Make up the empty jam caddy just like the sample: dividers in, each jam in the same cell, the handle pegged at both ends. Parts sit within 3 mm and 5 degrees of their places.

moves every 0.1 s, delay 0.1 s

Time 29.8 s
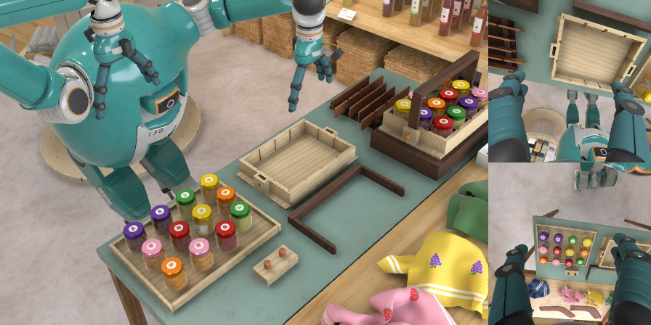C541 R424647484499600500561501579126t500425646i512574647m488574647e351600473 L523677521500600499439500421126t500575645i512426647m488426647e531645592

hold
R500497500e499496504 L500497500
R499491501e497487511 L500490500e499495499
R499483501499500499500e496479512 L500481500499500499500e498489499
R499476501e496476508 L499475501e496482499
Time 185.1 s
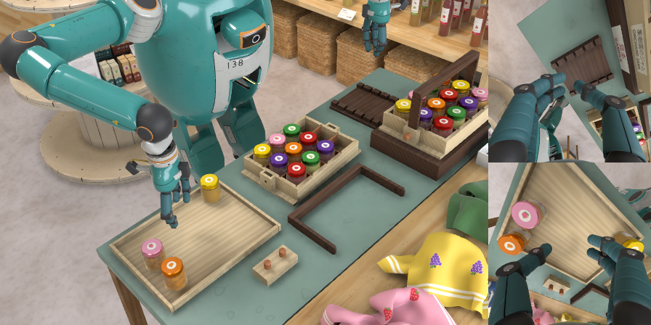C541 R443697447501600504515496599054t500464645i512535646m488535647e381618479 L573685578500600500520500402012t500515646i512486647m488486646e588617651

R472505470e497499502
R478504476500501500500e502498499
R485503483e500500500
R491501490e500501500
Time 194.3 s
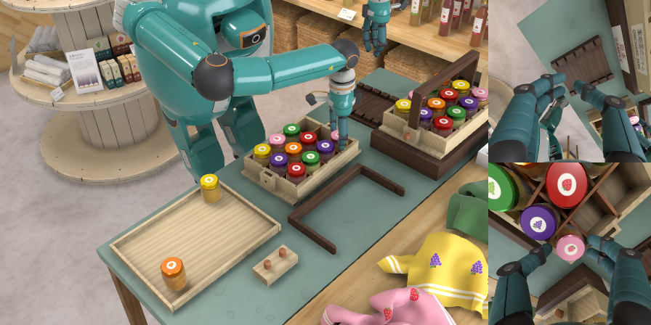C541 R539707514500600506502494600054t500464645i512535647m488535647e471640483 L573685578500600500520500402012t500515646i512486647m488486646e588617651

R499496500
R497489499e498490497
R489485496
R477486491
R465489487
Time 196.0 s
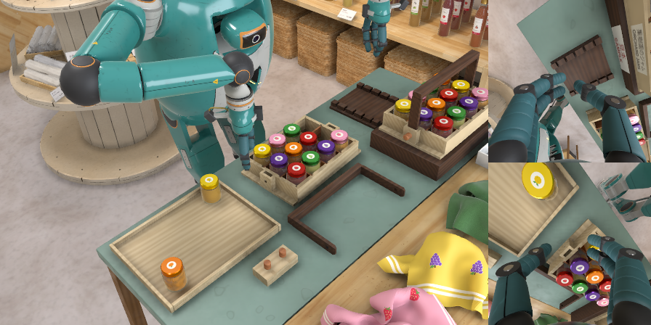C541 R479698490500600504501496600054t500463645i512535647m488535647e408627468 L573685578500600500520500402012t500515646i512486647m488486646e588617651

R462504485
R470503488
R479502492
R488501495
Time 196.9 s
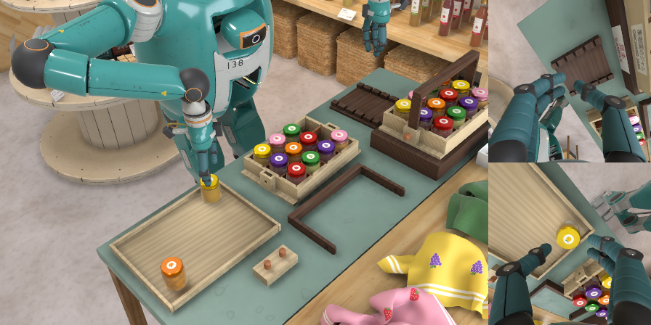C541 R459699482500600504501496600054t500463645i512535647m488535647e388621475 L573685578500600500520500402012t500515646i512486647m488486646e588617651

R498517499e504504498
R499519499
R500516499499500500500
R500510501
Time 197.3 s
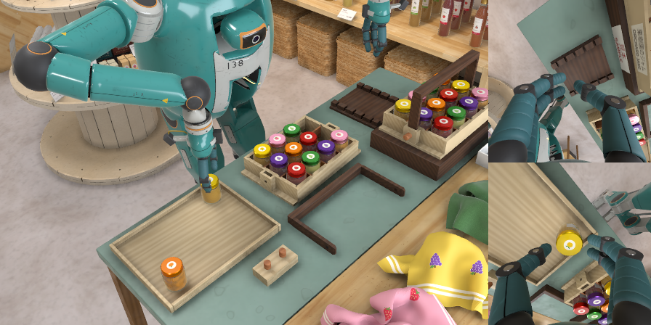C541 R459705481500600504502496600054t500463645i512535647m488535647e389622474 L573685578500600500520500402012t500515646i512486647m488486646e588617651

hold
hold
hold
Rt500505500i500495500m500495500
hold
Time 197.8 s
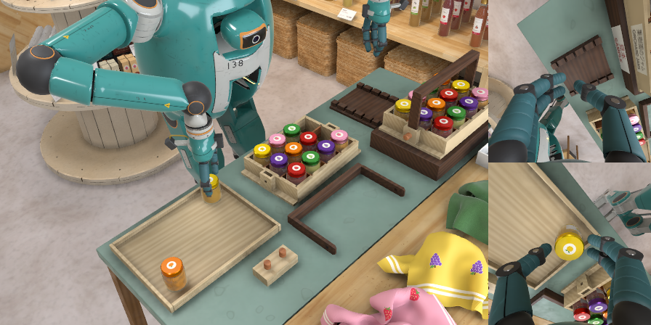C541 R459707482500600504502496600054t500464645i512535647m488535647e389623474 L573685578500600500520500402012t500515646i512486647m488486646e588617651

Rt500505500i500495500m500495500
Rt500505500i500494500m500495500
Rt500505500i500494500m500495500
Rt500499500i500494500m500495500
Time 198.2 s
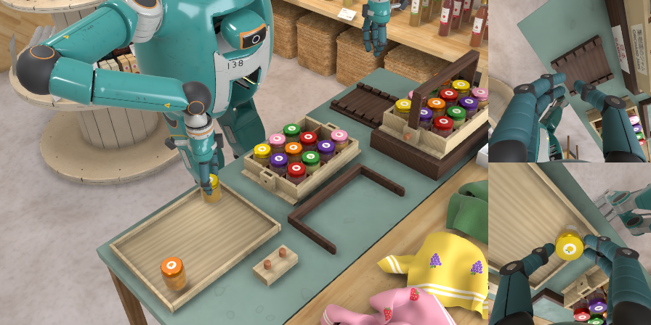C541 R459707482500600504502496600043t500469645i512529647m488529647e389623474 L573685578500600500520500402012t500515646i512486647m488486646e588617651

Rt500499500i500500499m500495500
Rt500506499i500495499m500496499
Rt500519495i500488496m500490497
Rt500529490i500480494m500482494
R500495500i500480494
R500486500t500520494i500484496m500486496
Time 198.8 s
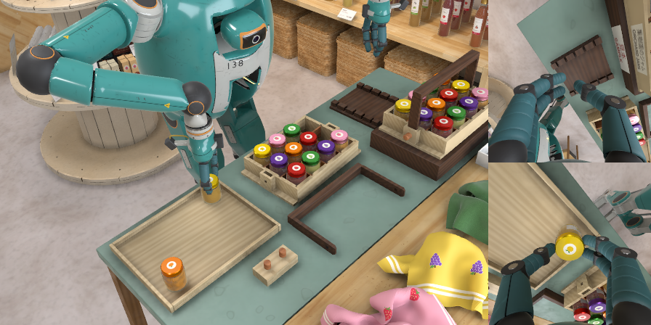C541 R459707482500600504502496600038t500471645i512527647m488526647e389623474 L573685578500600500520500402012t500515646i512486647m488486646e588617651

R500475500t500519494
R500464500
R511461506t500521493i500483495m500484495
R527468517499500500500t500523492i500480494m500482494
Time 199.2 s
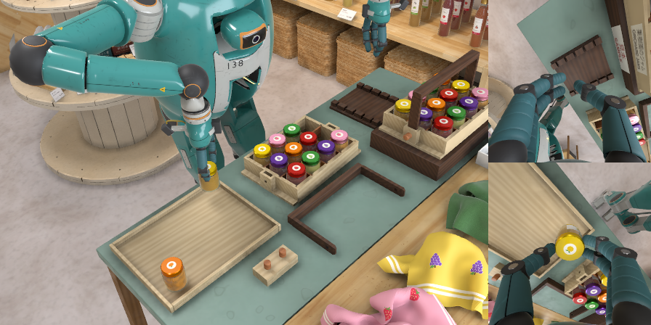C541 R459695482500600503502497600038t500471645i512527647m488526647e387619476 L573685578500600500520500402012t500515646i512486647m488486646e588617651

R541480526498500500500t500526490i500478493m500480493
R547489529497500500500t500527490i500477493m500479493e556508480
R548495529497500501500e563508483
R548498530497500500500e565509488
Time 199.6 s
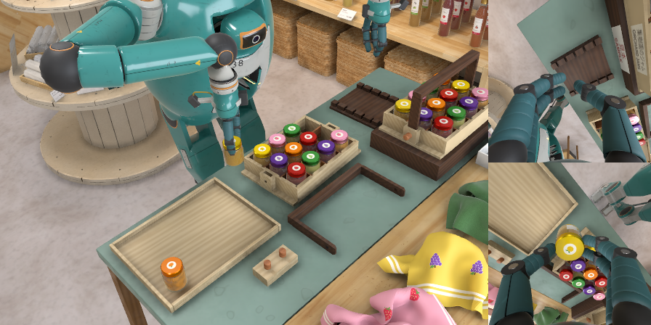C541 R476687493500600500501500600038t500471645i512527647m488526646e403620469 L573685578500600500520500402012t500515646i512486647m488486646e588617651

R548500531497500500500e566510493
R548500530497500500500e566508500
R548499530497500500500e565504506
R548499530497500500500e563503512
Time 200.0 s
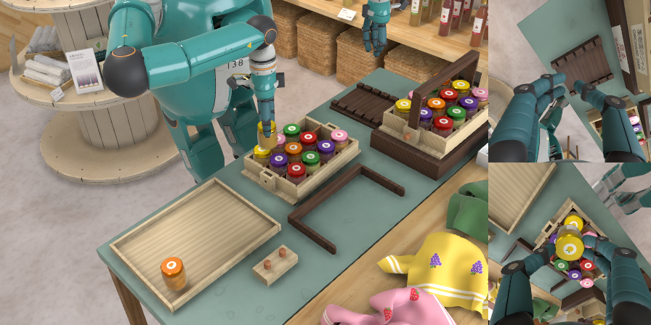C541 R497687506499600495502505600038t500471645i512527647m488526646e432624467 L573684578500600500520500402012t500515646i512486647m488486646e588617651

R547501530497500500500e560503516
R547500529497500499500e556501521
R544503528497500499500e550502523
R539503525
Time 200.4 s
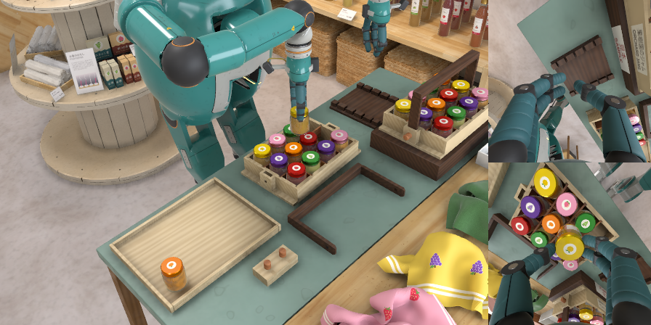C541 R517688519499600491502509600038t500471645i512527647m488526646e459625474 L573685578500600500520500402012t500515646i512486647m488486646e588617651

R531505519498499500500
R522504513
R513503508499500499500
hold
